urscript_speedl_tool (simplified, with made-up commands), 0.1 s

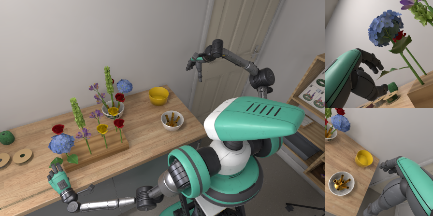R 201 604 908, 0 100 0, -47 0 88, 96, tips 15 -12 123, 21 106 124, 4 106 125, -13 107 122, -28 104 102. L -489 967 527, -61 37 70, 25 93 -28, 33, tips 15 -23 124, 24 -71 125, 6 -71 125, -10 -40 66, -21 -39 60. Base. Camera 1091, 3 69 72, 100 -5 0

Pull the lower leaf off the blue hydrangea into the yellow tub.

right: speedl(in_tool([0.000, 0.000, 0.000, 0.00, 0.00, 0.00]), a=5)
right: rq_move(0)
right: set_thumb([0.000, 0.000, 0.000])
right: set_index([0.000, 0.000, 0.000])
right: set_middle([0.000, 0.000, 0.000])
right: set_ring([0.000, 0.000, 0.000])
right: set_little([0.000, 0.000, 0.000])
left: speedl(in_tool([-0.001, -0.034, 0.082, 0.00, 0.00, 0.00]), a=5)
left: rq_move(187)
left: set_thumb([0.000, -0.020, 0.000])
left: set_index([0.000, 0.020, 0.000])
left: set_middle([0.000, 0.020, 0.000])
left: set_ring([0.000, 0.000, 0.000])
left: set_little([0.000, 0.000, 0.000])
set_base([0.000, 0.000, 0.00])
